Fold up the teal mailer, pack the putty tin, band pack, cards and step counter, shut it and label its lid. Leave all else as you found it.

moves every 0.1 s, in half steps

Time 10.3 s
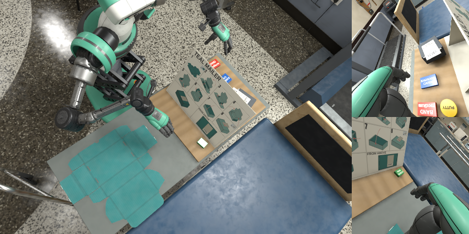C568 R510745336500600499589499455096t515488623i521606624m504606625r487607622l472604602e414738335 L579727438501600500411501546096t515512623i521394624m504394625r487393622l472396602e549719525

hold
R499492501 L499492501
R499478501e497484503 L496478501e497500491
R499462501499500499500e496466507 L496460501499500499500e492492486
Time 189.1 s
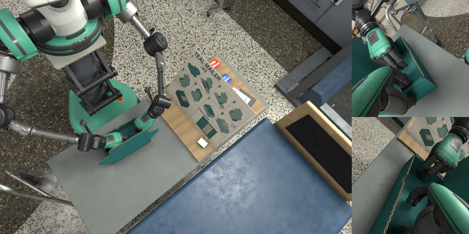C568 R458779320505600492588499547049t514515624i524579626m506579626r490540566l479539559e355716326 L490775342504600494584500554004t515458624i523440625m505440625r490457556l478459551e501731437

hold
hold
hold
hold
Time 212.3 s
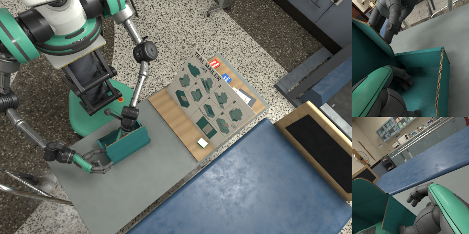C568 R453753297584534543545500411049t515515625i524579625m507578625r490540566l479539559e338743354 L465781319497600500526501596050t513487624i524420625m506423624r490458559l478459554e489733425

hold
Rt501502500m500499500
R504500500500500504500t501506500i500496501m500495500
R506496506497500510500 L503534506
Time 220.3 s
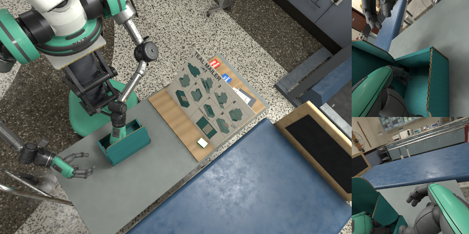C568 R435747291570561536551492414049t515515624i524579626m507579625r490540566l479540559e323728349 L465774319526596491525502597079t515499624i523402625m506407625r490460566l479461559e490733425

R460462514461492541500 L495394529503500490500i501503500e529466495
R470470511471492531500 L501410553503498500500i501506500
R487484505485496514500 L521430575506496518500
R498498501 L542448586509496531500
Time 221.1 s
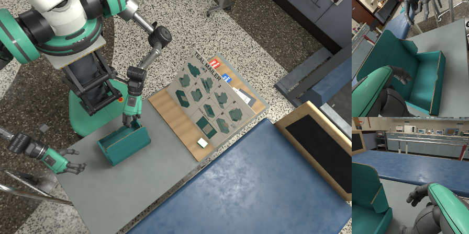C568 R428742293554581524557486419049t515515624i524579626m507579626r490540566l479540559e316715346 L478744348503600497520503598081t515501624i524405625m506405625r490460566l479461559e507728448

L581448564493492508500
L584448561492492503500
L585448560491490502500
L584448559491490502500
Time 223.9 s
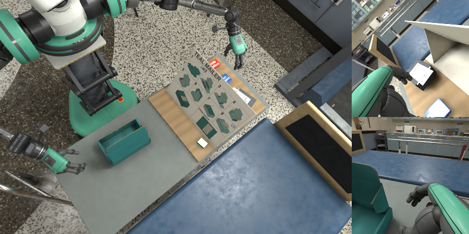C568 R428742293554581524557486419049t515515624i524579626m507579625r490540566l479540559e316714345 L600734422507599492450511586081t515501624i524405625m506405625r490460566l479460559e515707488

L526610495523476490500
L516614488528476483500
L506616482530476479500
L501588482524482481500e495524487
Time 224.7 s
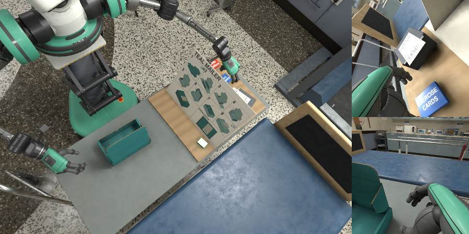C568 R428742293554581524557486419049t515515624i524579626m507579625r490540566l479540559e316714345 L605763420520596518432500574081t515501624i524405625m506405625r490460566l479460559e514715483

hold
hold
R497498502 L498498501
R495498504 L497496502
R497498502
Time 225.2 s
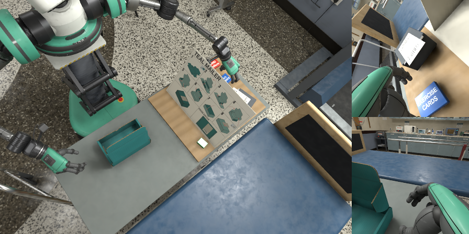C568 R428742293554581524557486419049t515515624i524579626m507579626r490540566l479540559e315714346 L604763420520596518433500574081t515501624i524405625m506405625r490460566l479460559e514715483

L498498501
hold
hold
L497524502502502499500
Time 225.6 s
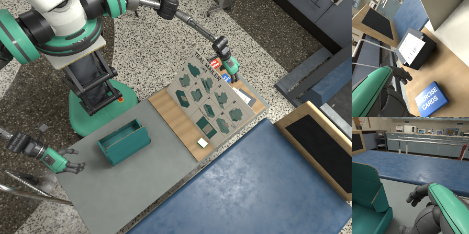C568 R428742293554581524557486419049t515515624i524579626m507579626r490540566l479540559e315714346 L604763420520596518433500574081t515501624i524405625m506405625r490460566l479460559e514714484

L494548502
L494560502500502500500
L497554502
L498544501
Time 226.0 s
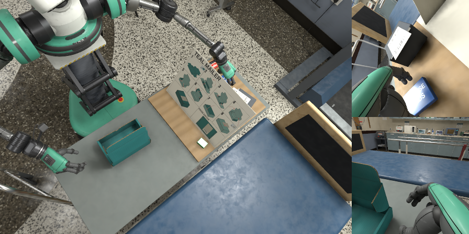C568 R428742293554581524557486419049t515515624i524579626m507579625r490540566l479540559e315714346 L603775421521596518434500575081t515501624i524405625m506405625r490460566l479460559e513718483

L500528500
L500512500
hold
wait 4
L501498502
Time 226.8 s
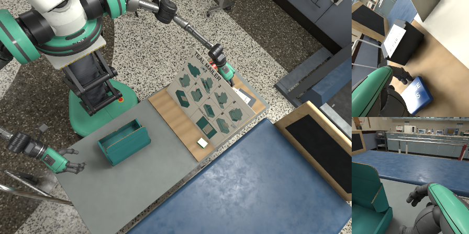C568 R427742293554581524557486419049t515515624i524579626m507579625r490540566l479540559e315714346 L603777421521596518434500575081t515501624i524405625m506405625r490460566l479460559e512719482

hold
hold
hold
Lt500495500i500506500m500505500
hold
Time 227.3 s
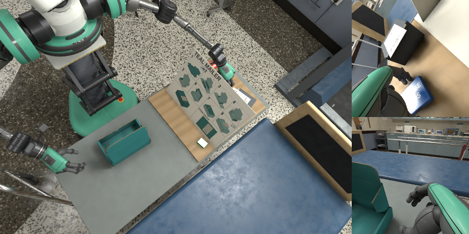C568 R427742293554581524557486419049t515515624i524579626m507579625r490540566l479540559e315714346 L604777421521596518434500575076t515499624i524409625m506408625r490460566l479460559e512719482

Lt500495500i500506500m500505500
Lt500495500i500506500m500505500
Lt500495500i500506500m500505500
Lt500495500i500506500m500505500
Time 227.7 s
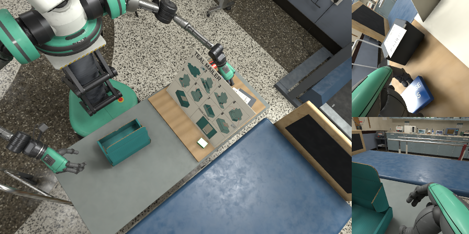C568 R427742293554581524557486419049t515515624i524579626m507579625r490540566l479540559e315714346 L604777421521596518434500575063t515493624i524416625m506414625r490460566l479460559e512719482

Lt500495500i500506500m500505500
Lt500495500i500505500m500505500
Lt500495500i500505500m500505500
Lt500501500i500499500m500505500
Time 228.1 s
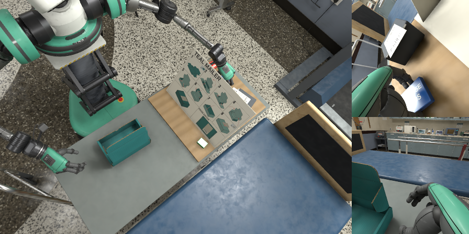C568 R427742293554581524557486419049t515515624i524579626m507579625r490540566l479540559e315714346 L604777421521596518434500575055t515490624i524420625m506420626r490460566l479460559e512719482

Lt500499500i500501500m500501500
Lt500494500i500502500m500501499r500500499
Lt501488499i500505500m500503499r500500497l500500497
Lt501487499i499506500m500505499
L498496501r500500497
L498488501t500488499i499508499m500507499r500500497l501499498
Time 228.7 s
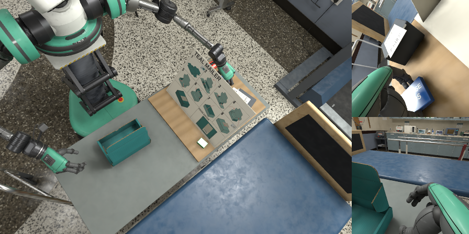C568 R427742293554581524557486419049t515515624i524579626m507579625r490540566l479540559e315714346 L603777421521596518434500575054t515488624i524420626m506420625r490460563l479460557e512719482

L500460503498502501500l501499498
L497420505498506504500r500500497l501499498
L491394515495514509500r500500497l500500498
L484388525488524514500
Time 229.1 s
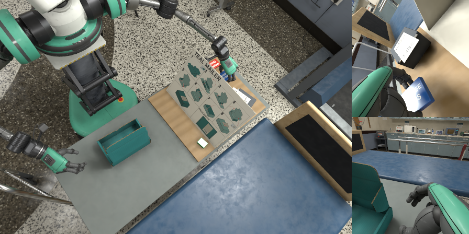C568 R428742293554581524557486419049t515515624i524579626m507579626r490540566l479540559e315714346 L602763422519597515438500578053t515489624i524421625m506420625r490460560l479459554e514714487

L477388526487530515500i500506500r500499497l500500498
L474388518484534512500
L470390511482534509500
L468390505481534508500m500506499r500499499l500499499
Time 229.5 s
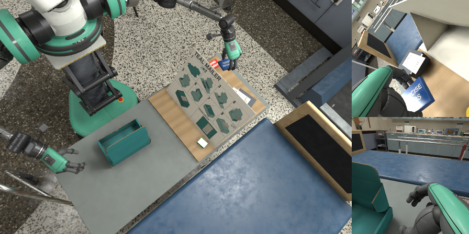C568 R428742293554581524557486419049t515515624i524579626m507579626r490540566l479540559e315714346 L597740426513599501457505590053t515489624i524420626m506420625r490459557l479459552e514705494

L466390499481536505500
L465390494480536503500e506478498
L457396488481536505500i499507499r499499499e509484488
L448402479482536506500e511488481
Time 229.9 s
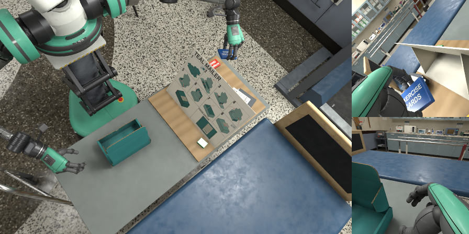C568 R428742293554581524557486419049t515515624i524579626m507579626r490540566l479540559e315714346 L588717424509598484482517597053t515489624i524420626m506420625r490458557l478458551e515701494

L438414467483538508500
L431426457485540507500
L424442448490538503500
L416462439493538501500
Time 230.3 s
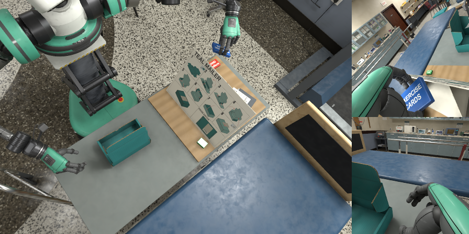C568 R428742293554581524557486419049t515515624i524579626m507579625r490540566l479540559e315714346 L574701415500596474509526596053t515489624i524421625m506420625r490458556l478458551e517700488

L411482432497536500500
L410496431500536497500
L410514433502534493500e501518482
L410532441503530490500
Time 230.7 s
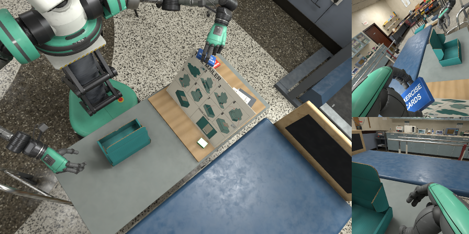C568 R428742293554581524557486419049t515515624i524579626m507579625r490540566l479540559e315714346 L555700401496597474534525590053t515489624i524421625m506420625r490458556l478458551e518704483

L410544446503528488500
L411550448503528488500
L412554449503526488500
L414554448504524489500t502487499r500499500
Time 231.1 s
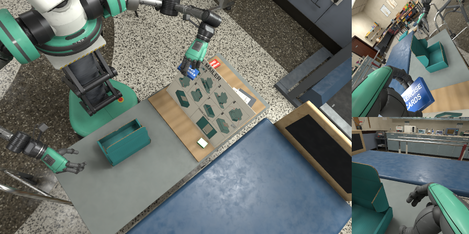C568 R427742293554581524557486419049t515515624i524579626m507579625r490540566l479540559e315714346 L536710389501597478554518582053t515489624i524421625m506420625r490458556l478458551e517710481

L415556450504522489500
L416558449503520488500
L419562449500516487500
L421564450500514490500
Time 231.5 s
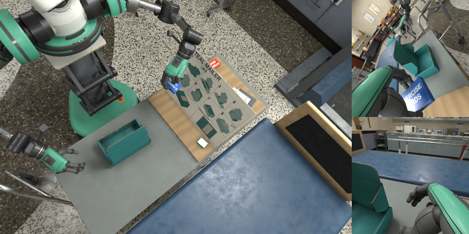C568 R427742293554581524557486419049t515515624i524579626m507579625r490540566l479540559e315714346 L518723378507598480567511574053t516489624i524420625m506420625r490457556l478458551e515716475

L422566452500514490500
L422566449500514490500
L422564449499512488500
L421562450499512488500
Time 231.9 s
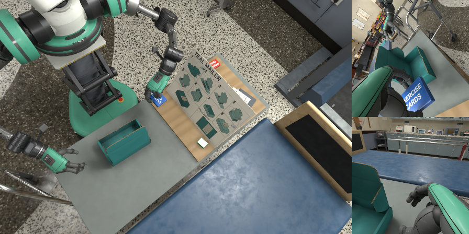C568 R428742293554581524557486419049t515515624i524579626m507579626r490540566l479540559e315714346 L502738367513597479574505567053t516489624i524420625m506420625r490457556l478458551e513723468

L421560448500512490500
L419552442499510493500
L418542435499506496500
L417534430t500487499
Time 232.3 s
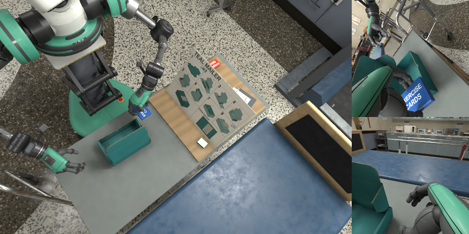C568 R428742293554581524557486419049t515515624i524579626m507579626r490540566l479540559e315714346 L485749354517596479579500561053t516489624i524420625m506420625r490457556l478458551e508730455

L419528429
L419528429
L421526425
L424528422
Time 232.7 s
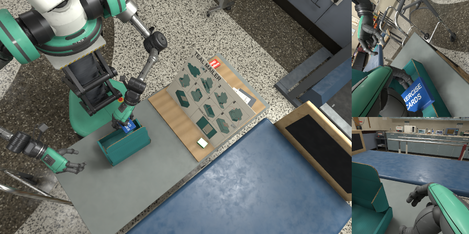C568 R427742293554581524557486419049t515515624i524579626m507579625r490540566l479540559e315714346 L467756339517596479579500561053t515489624i524420625m506420625r490457556l478458551e500733439

L448528414
L480530404
L503522419
L506510459
